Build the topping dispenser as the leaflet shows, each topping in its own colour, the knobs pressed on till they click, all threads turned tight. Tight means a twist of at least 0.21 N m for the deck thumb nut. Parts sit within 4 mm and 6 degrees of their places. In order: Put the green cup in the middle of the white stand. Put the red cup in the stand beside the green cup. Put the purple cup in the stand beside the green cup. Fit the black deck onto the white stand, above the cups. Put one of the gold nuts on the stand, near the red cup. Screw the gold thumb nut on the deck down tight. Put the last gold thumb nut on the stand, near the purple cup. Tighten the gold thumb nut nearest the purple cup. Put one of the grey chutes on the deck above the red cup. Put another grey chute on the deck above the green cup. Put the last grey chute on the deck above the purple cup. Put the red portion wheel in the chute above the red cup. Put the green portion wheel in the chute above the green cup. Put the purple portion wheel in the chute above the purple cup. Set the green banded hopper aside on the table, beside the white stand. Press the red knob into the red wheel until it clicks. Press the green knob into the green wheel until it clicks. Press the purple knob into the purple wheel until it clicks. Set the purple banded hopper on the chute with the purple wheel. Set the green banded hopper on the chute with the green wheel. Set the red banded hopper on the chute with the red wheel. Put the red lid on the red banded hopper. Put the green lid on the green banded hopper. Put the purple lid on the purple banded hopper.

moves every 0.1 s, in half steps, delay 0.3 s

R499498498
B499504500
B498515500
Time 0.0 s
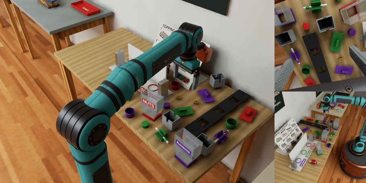C540 R548672473500600500443500582110

B496529500
B495543500
B493553499
B492559499
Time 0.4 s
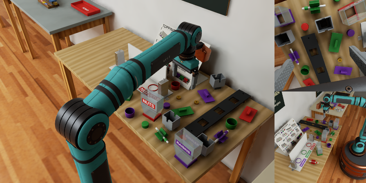C540 R546671476500600500443500582110

B492561500
B492559500
B493554500
B494544500
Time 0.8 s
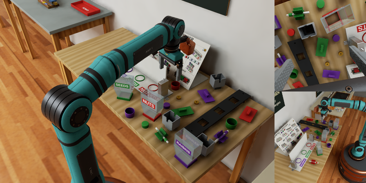C540 R531672493500600500444500583110

B496531500
B498516500
hold
hold
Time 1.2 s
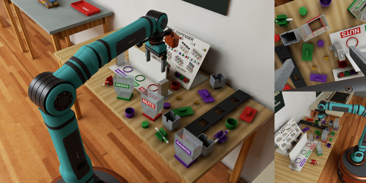C540 R516672509500600500444500583110

hold
hold
hold
hold
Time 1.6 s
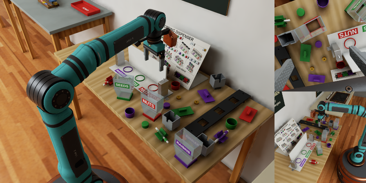C540 R515672510500600500444500583110

R501498497500500500460
R511504494500502500460
R525510487500504500460
R545522478500508500460
R563530470500516500460
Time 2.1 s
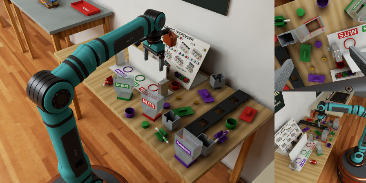C540 R515672510500600500444500583109

R584540463500526500476
R598546458500536500500
R605550454500540500500
R605550454499544498500
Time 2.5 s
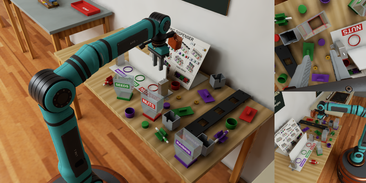C540 R522675507500600500448500585030

R606550453499544498500
R606550453499544498500
R606552453499544498500
R605552454499544498500
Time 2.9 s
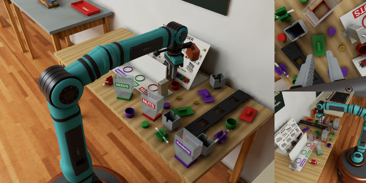C540 R540684500499600500469500595025

R606554456499544498500
R603554455499544498500
R603556455499544498500
R603558455499544498500
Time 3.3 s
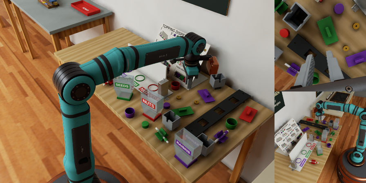C540 R560694492499600500496500600025

R604560457499544498500
R602562458499544498500
R599562457499544498500
R598564458499542498500
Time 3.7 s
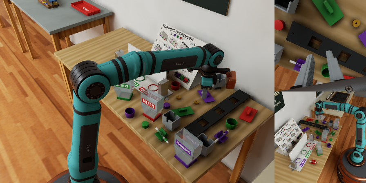C540 R579704484499600500524500597025

R592566461499540498500
R585566464499534498500
R568564470501526497500
R549558478502516499500
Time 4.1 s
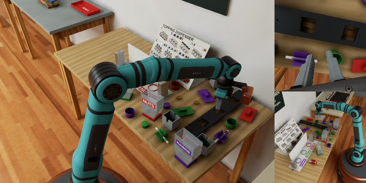C540 R597716476499600500549500587025

R527548487500508500500
R511536494
R502522499499502498500
hold
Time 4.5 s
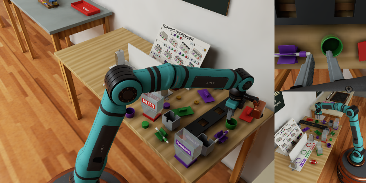C540 R611728470500600500564500577025

hold
hold
hold
R496496502
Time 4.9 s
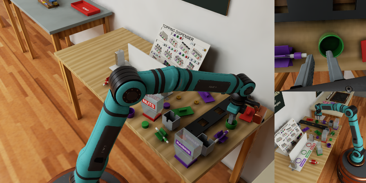C540 R613733470500600500566500576025

R495494503
hold
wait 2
R498504501
R498514501
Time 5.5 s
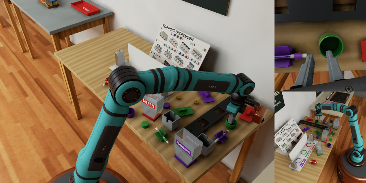C540 R612733470500600500566500576025

R496530502500498500500
R496542502
R496544502
R496540502
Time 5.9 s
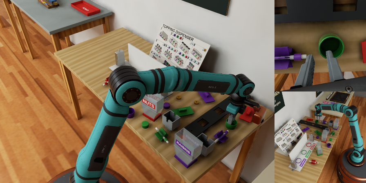C540 R612735470500600500566500576025

R496528500
R497516499
hold
R498500501
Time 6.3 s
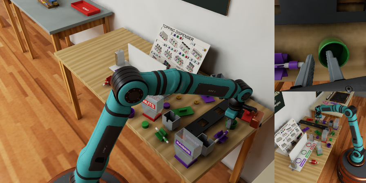C540 R612743470500600500565500576025

R498498501500500500475
hold
hold
hold
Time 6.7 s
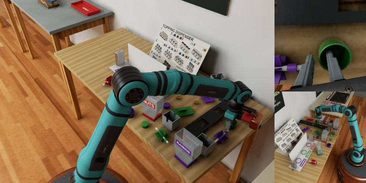C540 R612745470500600500565500576021

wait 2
R498482501
R496466502
R486446508
R471434518
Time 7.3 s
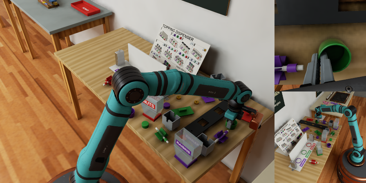C540 R612745470500600500565500576004

R447430536
R424432553
R406440565500502500500
R399446569
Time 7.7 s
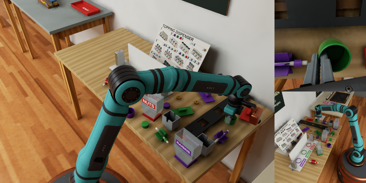C540 R609736472500600500565500576004

R395450571501504502500
R394454572501504502500
R393456575501506502500
R392458573
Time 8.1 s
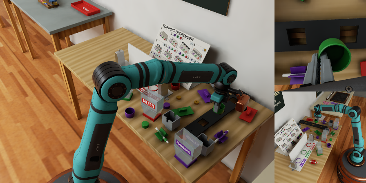C540 R593725483500600500566500575004

R392460573500506500500
R391462571
R391462571501506502500
R391464571501504502500
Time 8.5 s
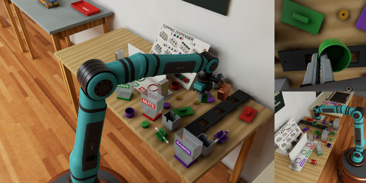C540 R574718497500600500568500573004

R391466571501504502500
R391468571500504500500
R392472573501506502500
R392476578
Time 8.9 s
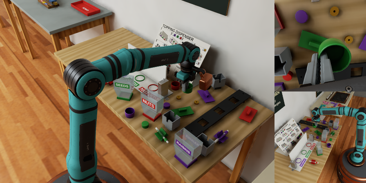C540 R555711510500600500570500571004

R394484581501504502500
R396488585502504499500
R400496587502506499500
R404506591
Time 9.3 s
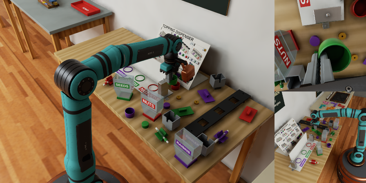C540 R535707523500600500572500569004

R412518596501504502500
R416526601501504502500
R423534604501506502500
R427542604501506502500
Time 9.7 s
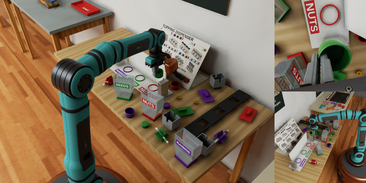C540 R517707539501600500574500567004

R434550605
R439556602503504501500
R446566598503504501500
R451570589
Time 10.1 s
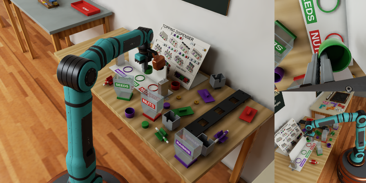C540 R503714558500600499577500564004

R463572570500502500500
R475570550500502500500
R487558526
R496542509
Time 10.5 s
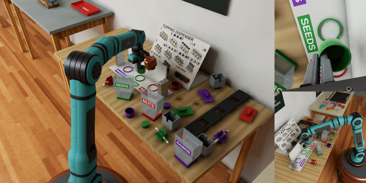C540 R494726575500600500578500563004

R500522500
R499508498
R499500498
hold
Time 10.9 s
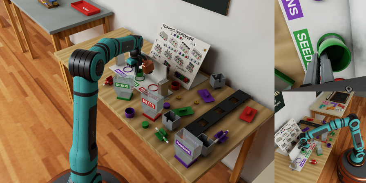C540 R491736580500600500578500562004

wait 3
R502496495
hold
R502496495
hold
hold
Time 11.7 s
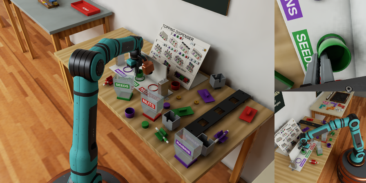C540 R491737580500600500578500562004

R499498498
R499502498503500501500
R499506498
R501508497503502501500
R501508497
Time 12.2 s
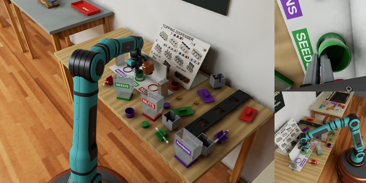C540 R491737580500600500578500562004

R499508498
R499508498
R499508498
R501508497
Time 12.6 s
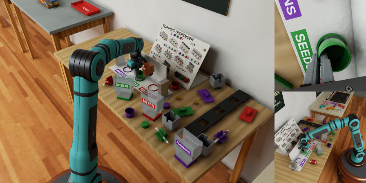C540 R492739580499600501579500561004

R501506497
R499506498
R499508498
R499506498
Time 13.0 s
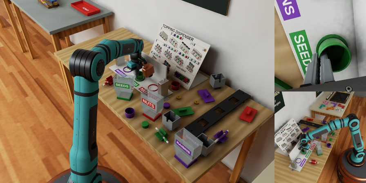C540 R492741580499600501579500561004

hold
hold
R499500498501500502511
hold
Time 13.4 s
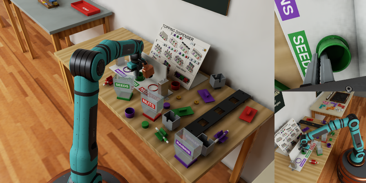C540 R491743580500600501579500561004

hold
hold
hold
hold
R501482497
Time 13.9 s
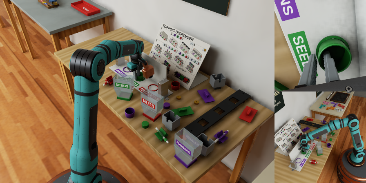C540 R491743580499600501579500561015

R501464497
R501436497
R503414496
R514392492500496500500
R527382487500494500510
R546380484500494500500
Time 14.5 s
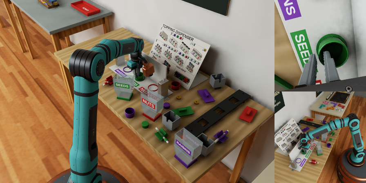C540 R492738580499600501579500561015

R562384480500494500500
R578396476499492498500
R591408471499492498500
R604426468499492498500
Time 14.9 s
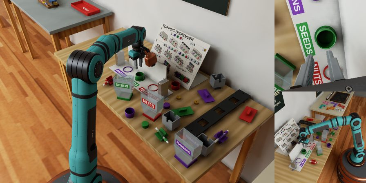C540 R495721579499600501578500563025

R612444468500492500500
R621470468500492500500
R624496468499492498500
R622524469499492498500
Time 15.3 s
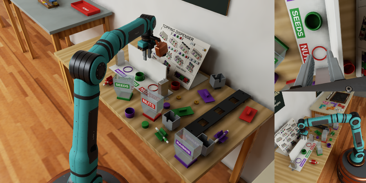C540 R509703574499600501575500567025

R616546470499492498500
R606564474499492498500
R596580475499492498500
R578594480501492497500
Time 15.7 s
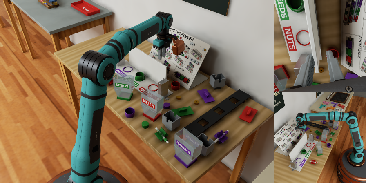C540 R533700569499600500570500571025

R561602482502494499500
R537596489
R521584493500498500500
R507566496499498498500
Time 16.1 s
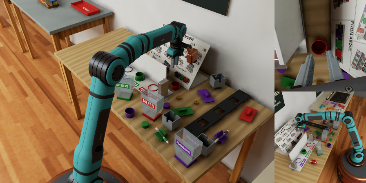C540 R550711565499600500567501574025

R503544496
R500524496
hold
R499500498
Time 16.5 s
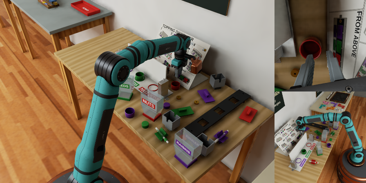C540 R557728563499600500565500576025

hold
hold
hold
R499504498
R499514498
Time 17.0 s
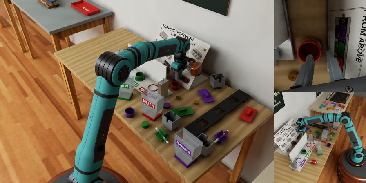C540 R557733563500600500565500576025

R499528498
R499540498
R498544496
R498540496
R501526497
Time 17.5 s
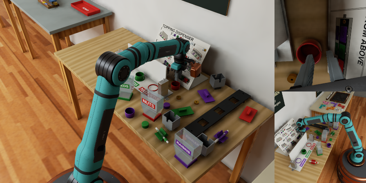C540 R557736563500600500565500576025

R501514497
hold
hold
hold
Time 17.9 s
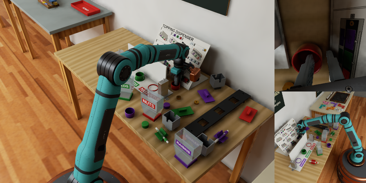C540 R557743563500600500565500576025

R499498498501500502475
hold
hold
hold
hold
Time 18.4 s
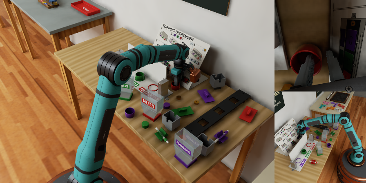C540 R557744563500600500565500576025

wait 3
R499480498
R499462498500498500500
R498436496500490500500
R499422494500482500500
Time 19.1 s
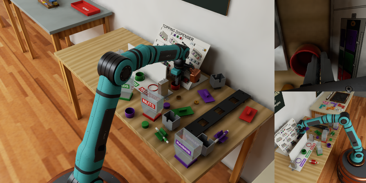C540 R557744563499600500565500576004

R498416492500470500500
R500418491500462500500
R499428489500456500500
R498434488502454499500
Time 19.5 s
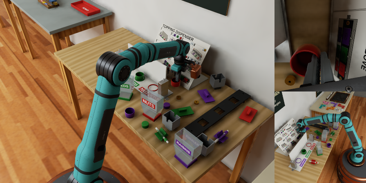C540 R557736563499600500561500579004

R496440484502452499500
R495440482500452500500
R496442480500454500500
R495442478500454500500
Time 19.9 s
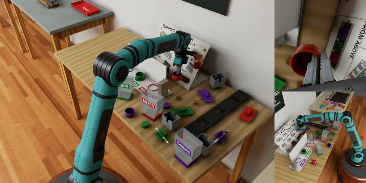C540 R556722562500600500539500592004

R491442475500454500500
R490444474500454500500
R487448473500454500500
R485448469500454500500
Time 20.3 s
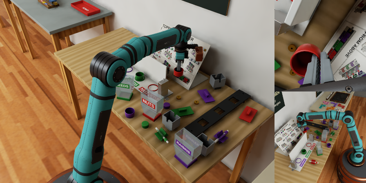C540 R556712559500600500510500599004

R482450467500454500500
R479454466500454500500
R473458467501454502500
R467460468501454502500
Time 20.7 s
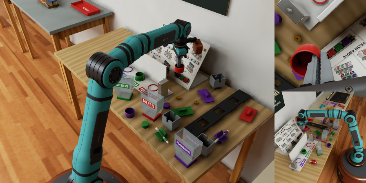C540 R553703554500600500481500598004

R460466469500454500500
R457470471500454500500
R450478475500454500500
R447484479500454500500
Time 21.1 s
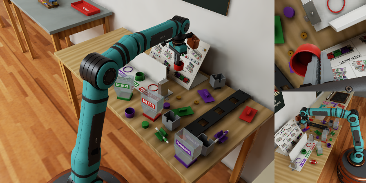C540 R549696548499600500453500588004

R443494483500452500500
R441502489500452500500
R443510495501454502500
R447516499501454502500
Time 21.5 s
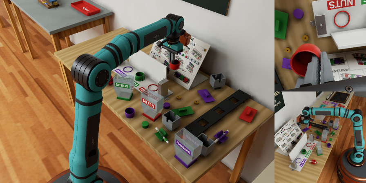C540 R541692544500600500430500571004

R449524503500454500500
R452530508500454500500
R456534511500454500500
R461538512503454501500
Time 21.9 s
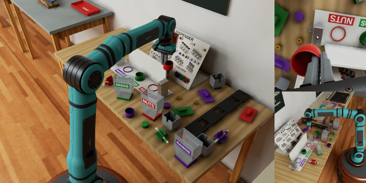C540 R531693543500600500412500547004

R467542514501454502500
R469544515500454500500
R472546515500454500500
R475546516502454499500
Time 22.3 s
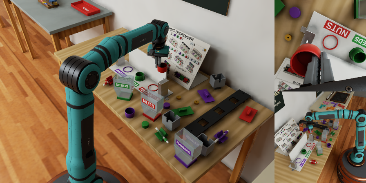C540 R523700545500600500402500520004

R478548514503454501500
R481548515500452500500
R482550512500452500500
R486552512500454500500
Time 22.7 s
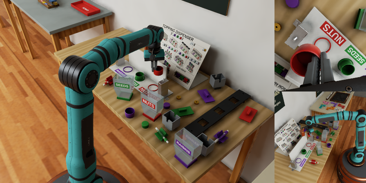C540 R517709548500600500400500491004

R487558509500456500500
R490564510500458500500
R491570509500464500500
R494570506500472500500
